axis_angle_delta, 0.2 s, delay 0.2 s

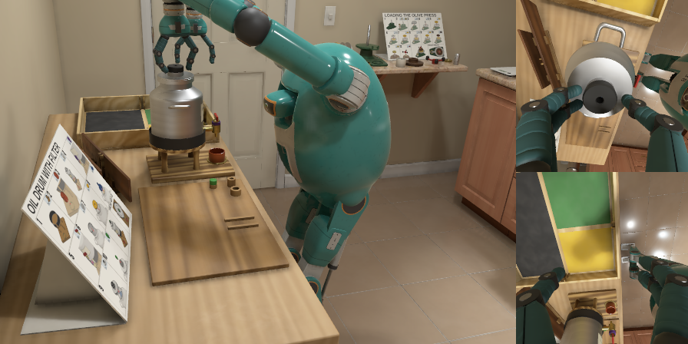R 363 -360 274, 0 -1 -100, -100 6 0, 108, tips 0 -63 145, 12 62 147, -12 62 146. L 478 -4 333, -2 1 -100, -99 -15 1, 56, tips 0 37 146, 12 -36 147, -12 -36 146. Base. Camera 674 1483 683, -27 -87 -42, -96 28 4

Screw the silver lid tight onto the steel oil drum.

right position: 0.0 0.0 0.0; gripper: 10.8; thumb: 0.0 0.0 0.0; index: 0.0 0.1 0.0; middle: 0.0 0.1 0.0
left position: 0.1 -0.3 -0.1; rotation: 0.01 -0.01 1.00 47.5; gripper: 5.6; thumb: 0.0 0.0 0.0; index: 0.0 0.1 0.0; middle: 0.0 0.0 0.0
